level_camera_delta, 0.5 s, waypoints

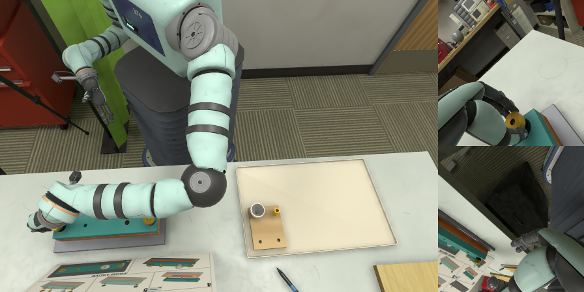R -354 659 493, 32 -25 -91, 40 91 -10, 81, tips 13 -10 103, 18 89 104, 3 90 105. L -399 704 165, -2 100 4, 97 1 22, 21, tips 12 -24 104, 18 -56 105, 4 -58 106. Base. Camera 792, 3 87 50, 100 -3 0

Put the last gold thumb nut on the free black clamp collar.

R500500500500500500500 L502500497500614502485t501492498i500507498m500504498 B500500500
